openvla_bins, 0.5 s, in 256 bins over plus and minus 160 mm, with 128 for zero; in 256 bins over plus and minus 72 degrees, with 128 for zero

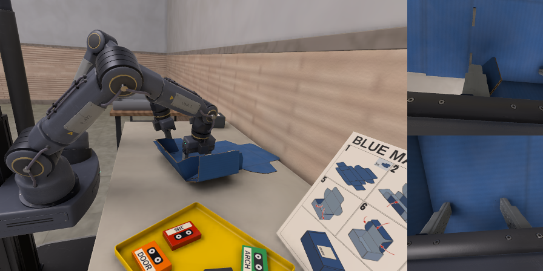R -32 111 861, -16 86 48, 88 -10 46, 80. L -140 33 945, 17 88 43, 47 31 -82, 0. Base. Camera 397, 6 -95 -32

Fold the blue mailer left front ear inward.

128 128 128 128 128 128 186 123 148 104 127 127 130 0 128 128 128
